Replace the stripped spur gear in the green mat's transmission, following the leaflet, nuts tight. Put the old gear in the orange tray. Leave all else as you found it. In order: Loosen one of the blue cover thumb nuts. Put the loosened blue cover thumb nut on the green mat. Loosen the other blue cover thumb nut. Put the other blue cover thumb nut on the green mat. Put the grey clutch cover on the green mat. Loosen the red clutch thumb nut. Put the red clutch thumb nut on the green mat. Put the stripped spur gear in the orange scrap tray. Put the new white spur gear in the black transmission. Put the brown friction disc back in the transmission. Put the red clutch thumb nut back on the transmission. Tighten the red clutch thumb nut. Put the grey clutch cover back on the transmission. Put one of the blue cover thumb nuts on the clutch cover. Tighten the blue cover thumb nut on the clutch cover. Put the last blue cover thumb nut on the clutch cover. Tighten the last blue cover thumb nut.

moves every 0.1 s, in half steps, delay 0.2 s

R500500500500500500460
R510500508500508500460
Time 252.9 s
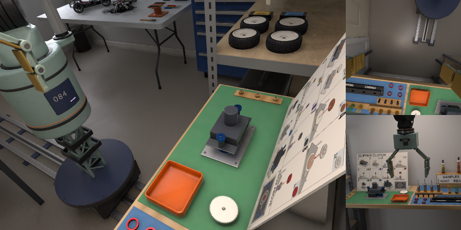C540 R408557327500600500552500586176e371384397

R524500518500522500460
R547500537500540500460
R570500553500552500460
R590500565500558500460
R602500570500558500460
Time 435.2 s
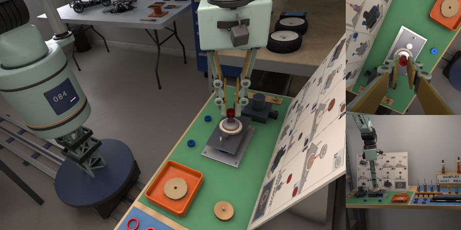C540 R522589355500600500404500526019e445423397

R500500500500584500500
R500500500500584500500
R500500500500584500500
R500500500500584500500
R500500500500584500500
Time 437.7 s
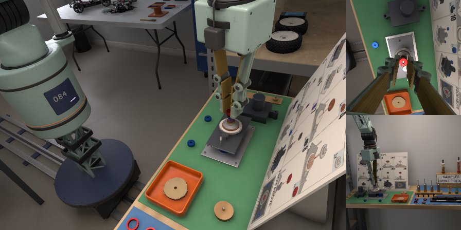C540 R522589355500600500558500419019e445423397

R500500500500582500500
R500500500500578500510
R500500500500554500509
R500500500500526500500
hold
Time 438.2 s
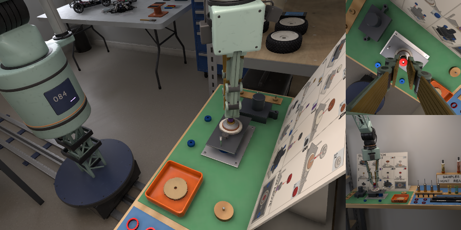C540 R522589355500600500490500401023e446423397

hold
hold
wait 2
R500500500500468500500
R500500500500434500500
R500500500500418500500
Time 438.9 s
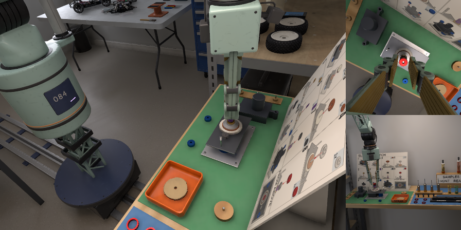C540 R522589355500600500484500401029e446423397

R500500500500420500500
R500500500500420500500
R500500500500420500500
R499500498500420500500
R499500498500420500500
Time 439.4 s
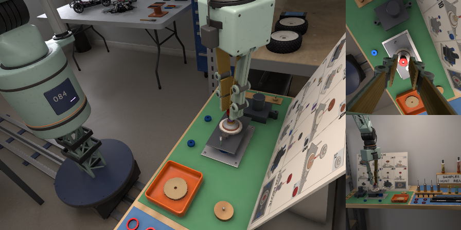C540 R522589355500600500548500412029e445423397

R500500500500420500500
R501500502500420500500
R500500500500420500500
R500500500500420500500
R500500500500420500500
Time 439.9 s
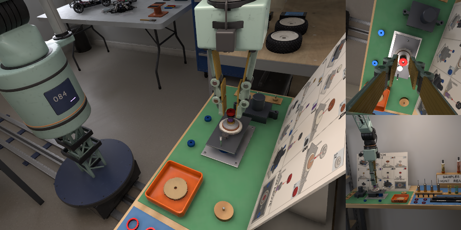C540 R522589355501600500592500460029e445423397

R500500500498420501500
R500500500498420501500
R500500500500420500500
R500500500500420500500
R500500500500420500500
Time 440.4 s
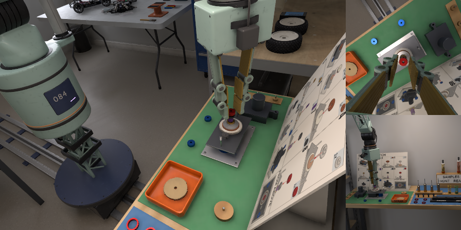C540 R522589355500600500592500538029e445423397

R500500500500420500500
R499500498500420500500
R500500500500420500500
R500500500500420500500
R500500500498420501500
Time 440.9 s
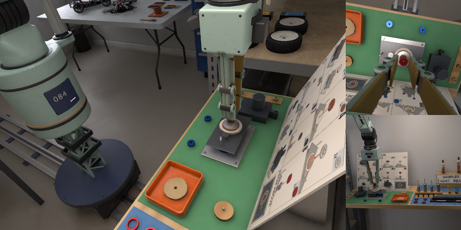C540 R522589355501600500550500587029e445423396

R500500500498420501500
R501498502500420500500
R500500500500420500500
R499500498500420500500
R500500500500420500500
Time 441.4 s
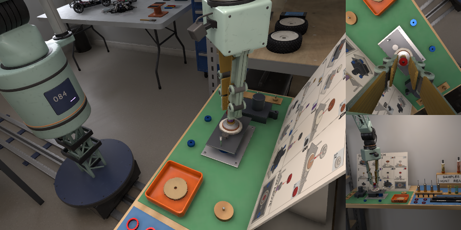C540 R522589355500600500472500596029e445423397

R500500500500420500500
R500500500500420500500
R500500500500420500500
R500500500500420500500
R500500500500420500500
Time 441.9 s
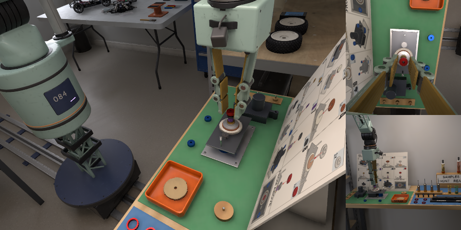C540 R522589355500600500415500553029e445423396

R500500500500420500500
R500500500500420500500
R500500500500420500500
R500500500500420500500
R500500500500426500500
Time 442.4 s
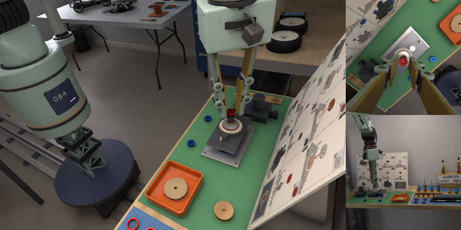C540 R522589355500600500402500483029e446424396

R500500500500452500500
hold
hold
hold
R500500500499504498484
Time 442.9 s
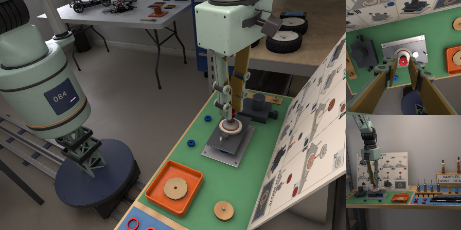C540 R521589355500600500423500437029e446424396

R500500500499510498500
R500500500500538500500
R500500500500566500500
R500500500500582500500
R500500500500586500500
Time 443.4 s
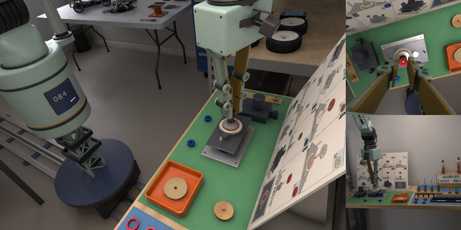C540 R522589355500600500416500446020e445423397

R500500500500586500492
R500500500500584500500
R500500500500584500500
R500500500500584500500
R500500500500584500500
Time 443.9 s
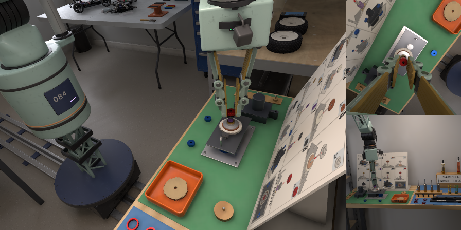C540 R522589355500600500402500519019e446423397

R500500500500584500500
R500500500500584500500
R500500500502584499500
R500500500502584499500
R500500500500584500500
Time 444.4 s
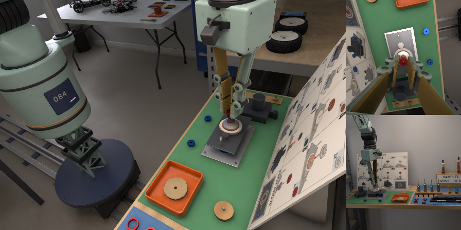C540 R521589355500600500442500582019e446423397

R500500500500584500500
R500500500500584500500
R500500500500584500500
R500500500500584500500
R500500500500584500500
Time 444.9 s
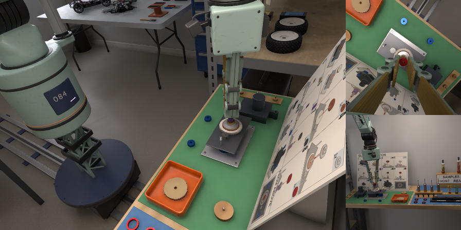C540 R521589355500600500515500599019e446423397

R500500500500584500500
R500500500500582500500
R500500500499584498500
R500500500499584498500
R499500498500584500500
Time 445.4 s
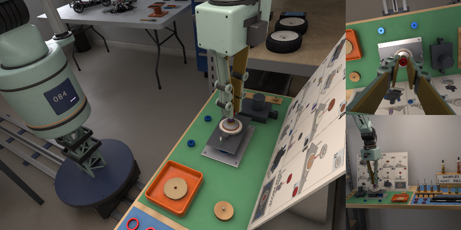C540 R522589355500600500579500561019e446424397

R499500498502584499500
R500500500502584499500
R500500500500584500500
R500500500500584500500
R499500498500584500500
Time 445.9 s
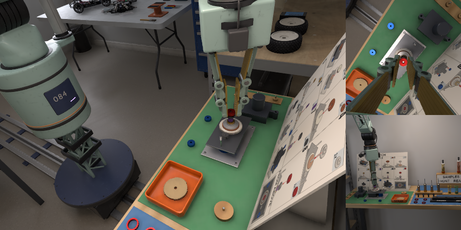C540 R522589355500600500599500490019e446424396

R499500498500584500500
R500500500500584500500
R500500500500584500500
R500500500500584500500
R499500498500584500500
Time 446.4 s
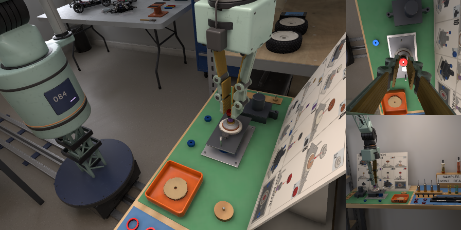C540 R522589355500600500565500424019e446424397

R499500498500584500500
R500500500500578500510
R500500500500552500509
R500500500500524500500
hold
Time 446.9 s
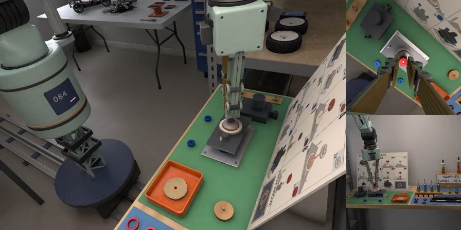C540 R522589355500600500495500400019e446424396

hold
hold
R500500500500500500500
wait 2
R500500500500468500500
R500500500500434500500
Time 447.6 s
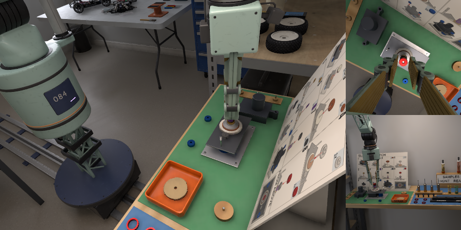C540 R522589355500600500484500401029e446424396

R500500500500420500500
R500500500500420500500
R500500500500420500500
R500500500500418500500
R500500500500420500500
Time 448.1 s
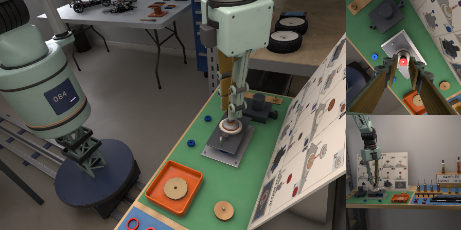C540 R522589355500600500535500406029e446424396

R500500500500420500500
R500500500500420500500
R500500500500420500500
R500500500500420500500
R500500500500420500500
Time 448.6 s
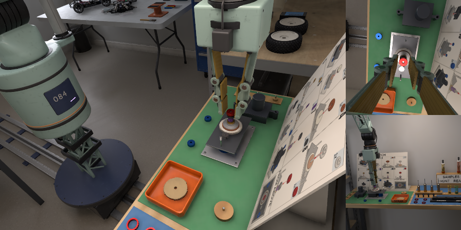C540 R522589355500600500589500454029e446424397

R500500500500420500500
R500500500500420500500
R500500500500420500500
R500500500500420500500
R500500500500420500500
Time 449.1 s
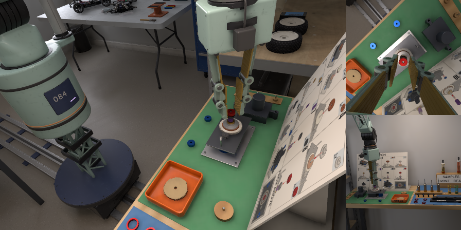C540 R522589355500600500597500525029e446424397

R500500500500420500500
R500500500500420500500
R500500500500420500500
R500500500500420500500
R500500500500420500500
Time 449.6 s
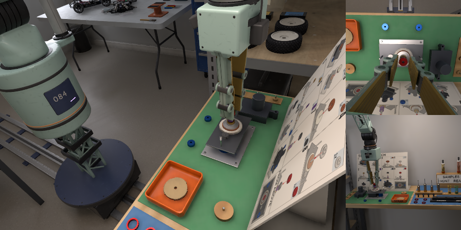C540 R522589355500600500556500583029e446424396

R500500500500420500500
R500500500500420500500
R500500500500420500500
R499500498500420500500
R499500498500420500500
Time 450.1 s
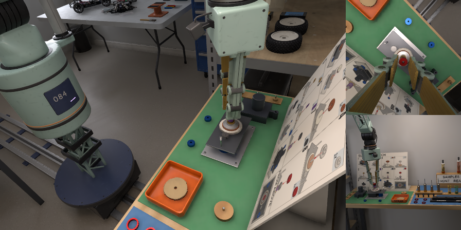C540 R522589355500600500493500600029e446424396

R500500500500420500500
R500500500499420498500
R500500500499420498500
R500500500500420500500
R500500500498420501500
